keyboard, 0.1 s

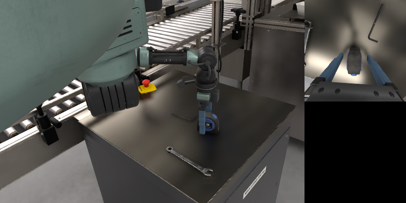R 131 553 743, -1 100 0, 40 0 91, 76. Camera 1420, -5 51 86, 99 10 0

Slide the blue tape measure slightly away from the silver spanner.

> d2 s1
